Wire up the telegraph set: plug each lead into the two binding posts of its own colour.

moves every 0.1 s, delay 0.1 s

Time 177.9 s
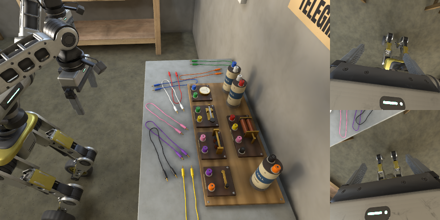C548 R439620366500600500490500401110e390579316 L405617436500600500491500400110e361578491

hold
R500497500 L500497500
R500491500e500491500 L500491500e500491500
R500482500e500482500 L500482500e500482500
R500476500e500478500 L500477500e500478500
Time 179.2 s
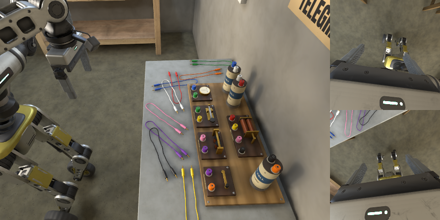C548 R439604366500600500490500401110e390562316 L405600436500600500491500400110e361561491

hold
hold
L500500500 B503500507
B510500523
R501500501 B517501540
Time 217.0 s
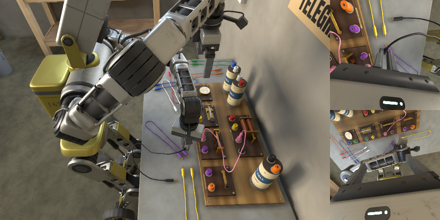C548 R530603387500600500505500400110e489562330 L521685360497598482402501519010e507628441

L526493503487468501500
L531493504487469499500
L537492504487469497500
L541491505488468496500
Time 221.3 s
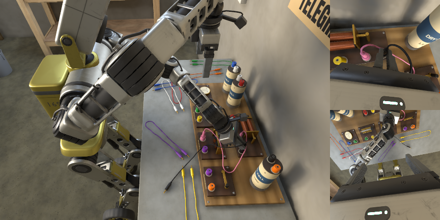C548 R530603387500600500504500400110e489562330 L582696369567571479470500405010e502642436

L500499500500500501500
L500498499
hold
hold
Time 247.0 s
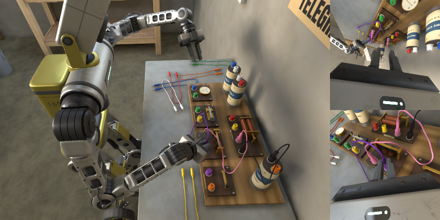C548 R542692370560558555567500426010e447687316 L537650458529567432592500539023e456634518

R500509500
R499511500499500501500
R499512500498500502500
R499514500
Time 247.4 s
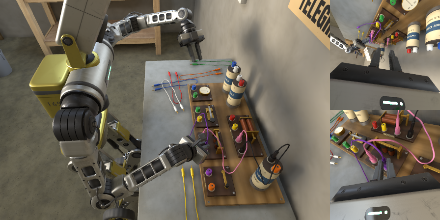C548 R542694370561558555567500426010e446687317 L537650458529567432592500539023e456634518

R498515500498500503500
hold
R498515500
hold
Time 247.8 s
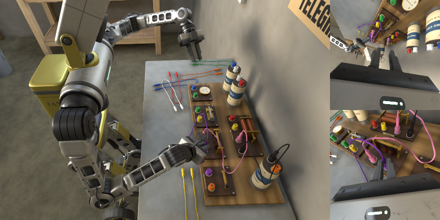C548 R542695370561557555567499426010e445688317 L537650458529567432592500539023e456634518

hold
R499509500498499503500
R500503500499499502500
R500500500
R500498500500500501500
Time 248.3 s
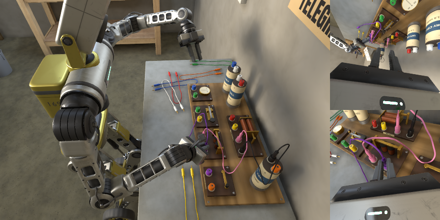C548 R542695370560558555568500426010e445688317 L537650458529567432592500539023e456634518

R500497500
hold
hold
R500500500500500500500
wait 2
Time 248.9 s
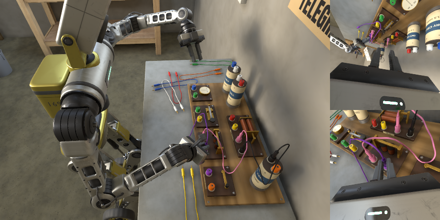C548 R542695370560559555567500426010e446688317 L538650458529567432592500539023e456634518

hold
R500500500500500500514
hold
hold
hold
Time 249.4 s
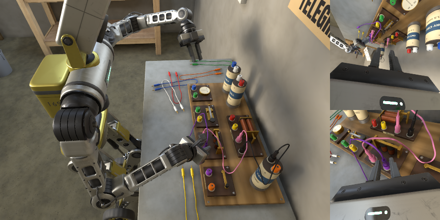C548 R542695370560559555567500426024e446688317 L538650458529567432592500539023e456634518

R498497498 L499499497500501500500
R495487495500500499500 L498496489501504500500
R492479490499498496500e495501499 L495498477502507501500
R491477486495492491500e494499493 L492508463503511501500
R492479484490486485500 L489519453504513501500
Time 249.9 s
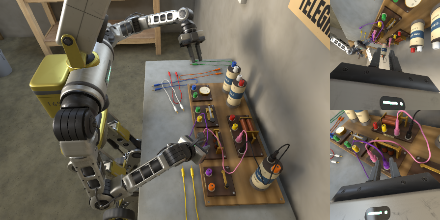C548 R540688367561557555569496428024e444687315 L536650451523569431595500531023e462637515

R494481483487482481500 L488526446504514501500
R496483483487480479500e496481459 L487530443504515501500
R497486483487480478500e497477458 L487530443504515501500
R498488484486480479500e497478464 L487530443504514500500
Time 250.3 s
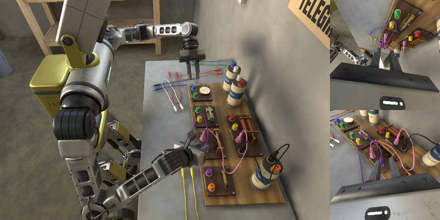C548 R537680359560550562580462453024e442680298 L531662427506573432600500510023e475645504

R499489485487481480500 L487530443504514499500
R499490486488483481500 L487530443504514499500
R499491486489484482500 L487530443505514500500
R499491486489484482500 L487530444504513500500
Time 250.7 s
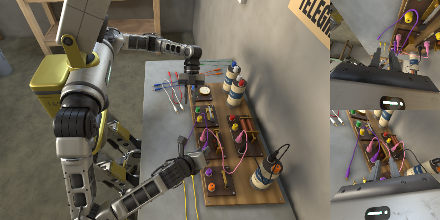C548 R537676353557545569573433484024e442672288 L525675402492577437599500488023e487652487

R499491485488483482500 L488530446504513499500
R499491485488483482500 L489531452504513498500
R499489485488483481500 L491530461503510498500
R499489485488482480500 L493529472501506499500
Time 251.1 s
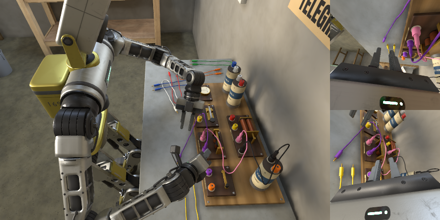C548 R536672346550543575552416513024e443667283 L520688379481581445595500468023e493656468

R499489484487481480500 L495525483500503500500
R499489483486481479500 L497519490
R499489482486481478500 L499509496
R498489482486480478500
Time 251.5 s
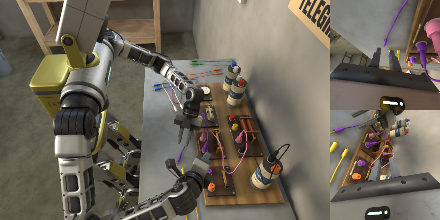C548 R536666339542544579516410541024e446663280 L518698372479582446593500464023e493660463

R498488482486480479500e512494497
R499488481486480479500
R499489482486480478500
R499489482486480478500
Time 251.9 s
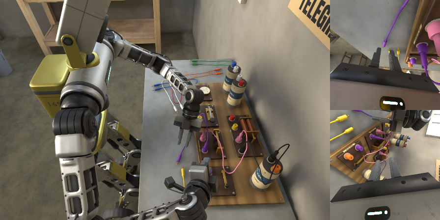C548 R535661331533549581473422557024e451660279 L518698372479582446593500464023e492660463

R499489482486480478500
R499489483486480478500
R499490483486480478500
R499490483486480478500
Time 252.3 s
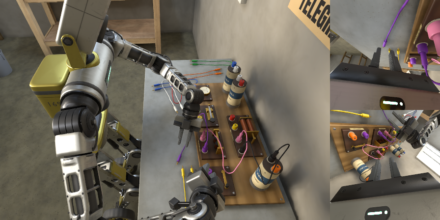C548 R535656323526556579434451556024e455655276 L518698372479582446593500465023e492660463

R499490485486480479500
R499491486487482481500
R499493488489485484500
R499494491491488487500
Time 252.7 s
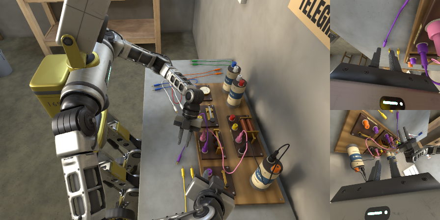C548 R534652316522564574410485540024e458650275 L518698372479582446593500465023e492660463

R500495492494491490500
R500496494496494494500
R500498496
hold
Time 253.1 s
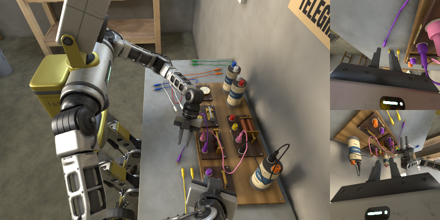C548 R534650313522567571404500530024e459649274 L518698372479582446593500465023e492660463

R500500500
hold
R500500501500500499500 L499503497
L496510491e501501494
R500500500 L494517487
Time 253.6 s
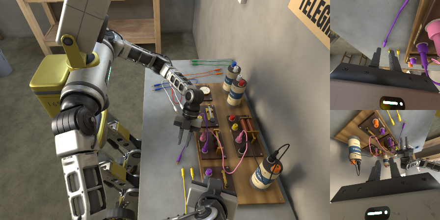C548 R534650313522567571404500530024e459649274 L518699371479582446593500464023e493660462

L495519485
L495518486
L496517489
L497514492
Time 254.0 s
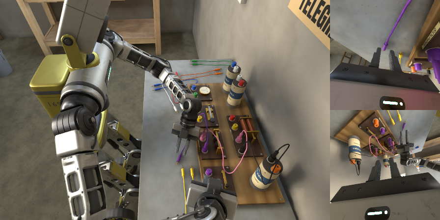C548 R534650313522567571405500530024e459649274 L515707365479582446593500464023e491663457

L498511497
L500507499
hold
L500501500
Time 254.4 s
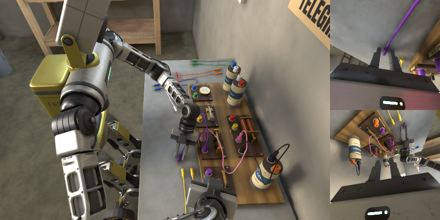C548 R534650313522567571405500530024e459649274 L515711364479582446593500465023e490664456

L499500500500501500476
hold
L500500500
hold
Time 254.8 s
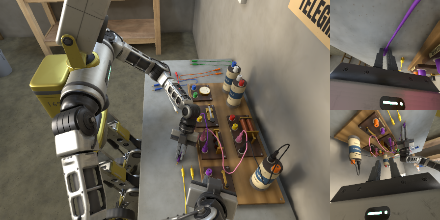C548 R534650313522567571405500530024e459649274 L514711363479582446593500464010e490664456

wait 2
L501490500
L502480499501501498500
L505473497504506492500
L508472494507511485500
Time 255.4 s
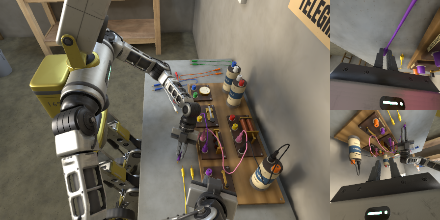C548 R534650313522567571405500530024e459649274 L515706363480583448593498462010e493661455

L511477492510515479500
L512483491511518477500
L515487490512519476500
L516489490512518476500e512473478
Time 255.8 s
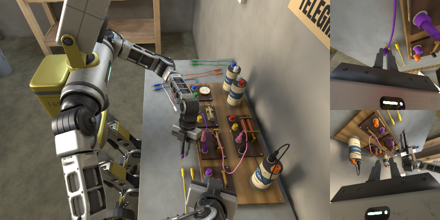C548 R534650313522567571405500530024e459649274 L520696360497593464577479440010e500650446

L516489489511518476500e510473479
L517488488511518476500
L517488488511518476500
L517487488511518476500
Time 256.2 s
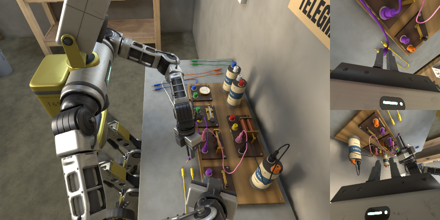C548 R534650313522567571405500530024e459649274 L528691355524594478546468417010e503639437

L517487488511519476500
L517488488511519476500
L516489489511518476500
L516489489511518476500e500484486
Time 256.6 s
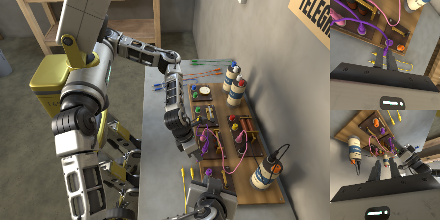C548 R534650313522567571405500530024e459649274 L535686350552584482510474404010e504632430

L515490489511517477500e500483490
L514493490510516479500
L511499492509514481500
L508506494507512485500
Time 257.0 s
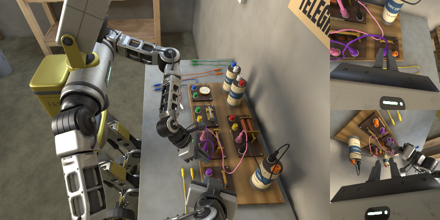C548 R534650313522567571405500530024e459649274 L542683345572565479479492403010e503627426

L506513496504507492500
L503517498
L501512499500500499500e497512499
hold
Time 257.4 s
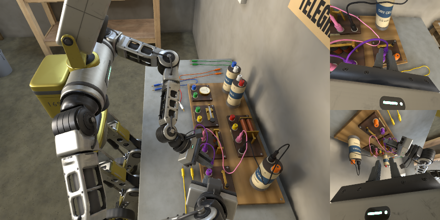C548 R534650313522567571405500530024e459649274 L544688343577559475470500405010e502631425

hold
hold
L499502500
L499504500
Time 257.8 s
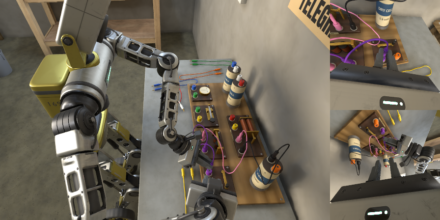C548 R534650313522567571405500530024e459649274 L544689344578558475470500405010e502632425

L499505500
L499505500
L499505500
L500505500e499507502
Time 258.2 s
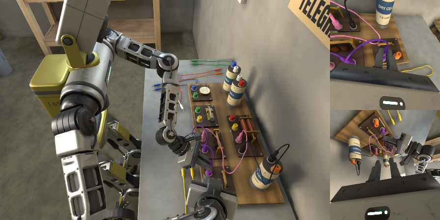C548 R534650313522567571405500530024e459649274 L543691344578558476470500405010e502633424

L500504500e498511503
L500503500e498510503
L499503500
hold
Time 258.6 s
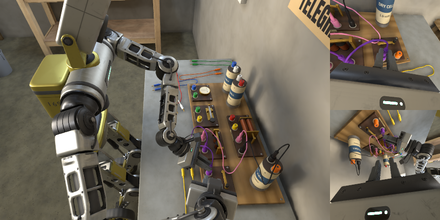C548 R534650313522567571405500530024e459649274 L543692344578558475470500405010e501637425

hold
hold
L499504500
L499508500
L499510501501500502500
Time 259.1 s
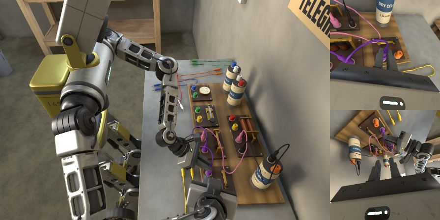C548 R534650313522567571405500530024e459649274 L543693344578557475470500405010e501638425

L499510501501500503500
L499512501
L499513502501500503500
L499512502
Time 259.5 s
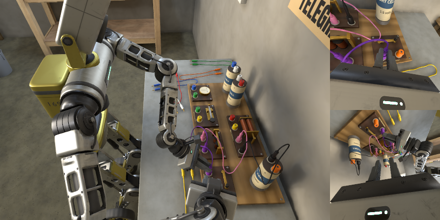C548 R534650313522567571405500530024e459649274 L543695344578558475470500405010e500639425

hold
L499513502
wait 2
L499508501501500503500
L499503501501500502500
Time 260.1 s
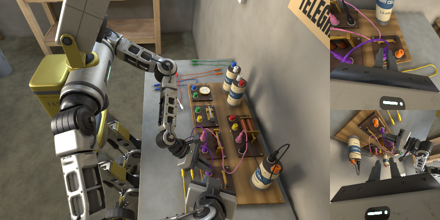C548 R534650313522567571405500530024e459649274 L543695344578557475470500405010e500639425

L499500500
L499498500501500501500
hold
hold
L500500500
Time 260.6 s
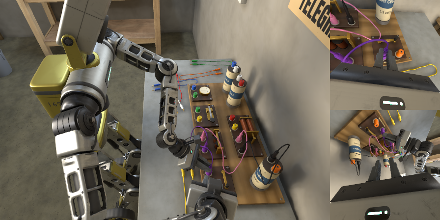C548 R534650313522567571405500530024e459649274 L543695344577558475470500405010e500639425

hold
hold
hold
L500500500500500500513
hold
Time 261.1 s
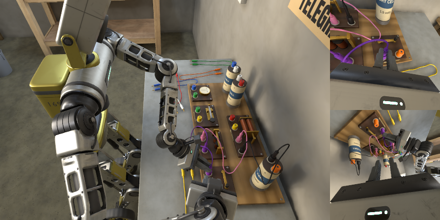C548 R534650313522567571405500530024e459649274 L543695344577558476470500405012e500639425

hold
hold
R499501501500499500500 L498496501
R495502505500497500500 L493486505
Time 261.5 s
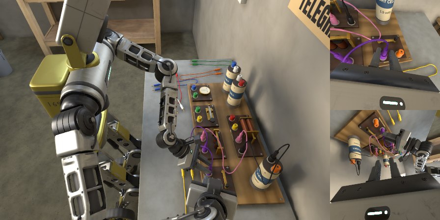C548 R534650313522567571404500529024e459649274 L543695344577558475470500405023e500639425

R491510510501494500500 L490475511498497502500
R487528515501491500500 L489465521493491506500e510487520
R484546519501490500500 L490461531489485510500e511486528
R482555521501490500500 L493460541485479514500e509490534
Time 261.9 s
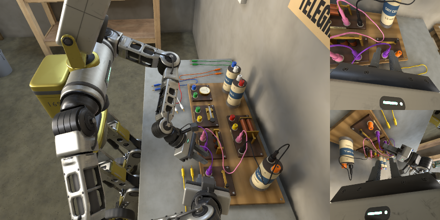C548 R529662319513566574402500518024e456655276 L538681352575563479482489402023e505634434

R481558522501489500500 L496462548483476516500e507494542
R481558522501489500500 L498469552482475517500e503500543
R483554521501490500500 L500475554482475517500e499504546
R487547518501492500500 L501480556482475517500e495506548
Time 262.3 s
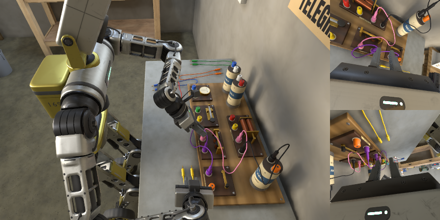C548 R521686329501564577400500502024e449665282 L537666374564575486522464410023e506633453

R492539516500495500500 L501485558482474517500e491508549
R496529513 L501489559482474517500e487509549
R498520509 L501491559482475517500
R500509504500500500500 L500493560482475517500
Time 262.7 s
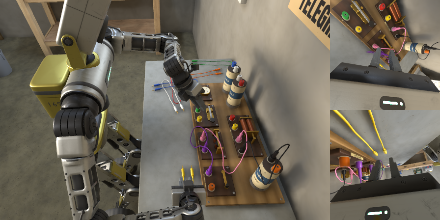C548 R518700335498564577400500497024e448670286 L537660399549586485563453438023e500637475

L500494560482475517500
L500495559482475517500
L501495558483476517500e469501541
L501494557483476517500e468498538
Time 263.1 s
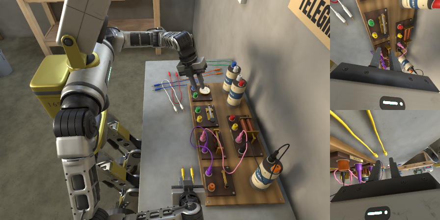C548 R518700335498564577400500497024e448670286 L537658425533591476590462479023e487640495

L500493555482475517500e467498533
L500493552483476517500e469497528
L500492547484478515500
L500493538486481513500
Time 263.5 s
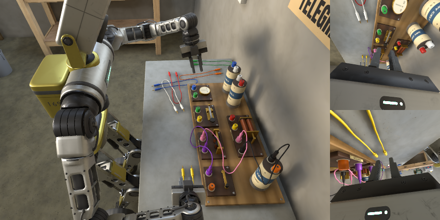C548 R518700335498564577400500497024e448670286 L537654448522589461597485521023e474638508

L501493530489485510500
L501495523493490507500
L500496517497494504500
L500498508
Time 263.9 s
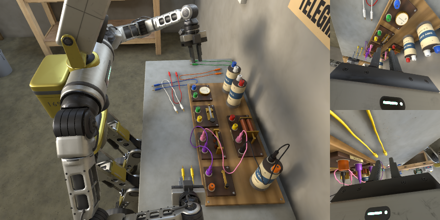C548 R518700335498564577400500497024e448670286 L537652459519587454592500538023e468637512

hold
L500501499500500500500
hold
R500502503 L500500500
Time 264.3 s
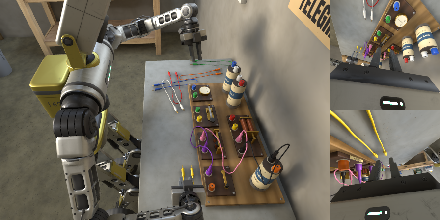C548 R518700335498564577400500497024e448670286 L537652460519587454592500539023e468637512

R499508512500499500500
R499512520
R499513523
R499513520
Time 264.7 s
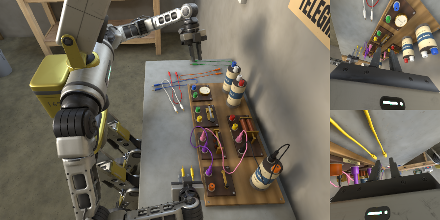C548 R518705342497564577400500496024e448672289 L537652460519587454592500539023e468637512

R499513516
R500512511
R500510505
R500507502
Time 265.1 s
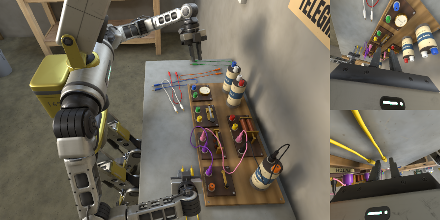C548 R518710347497564577400500496024e448675292 L537652460519587454592500539023e468637512

hold
R500501500
R500501500500500500476
hold
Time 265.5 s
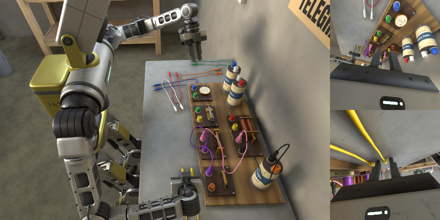C548 R517711347497564577400500496011e448675292 L537652460519587454592500538023e468637512

hold
hold
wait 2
R500489501
R499475503499499500500
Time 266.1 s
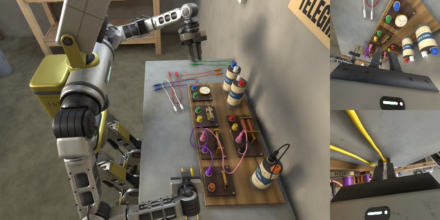C548 R518709347497564577400500496010e448674292 L537652460519587454592500539023e468637512

R495459509498498499500e504494493
R490448516496496497500e507493493
R486442523495494496500e515491494
R484440528495492497500e526491497
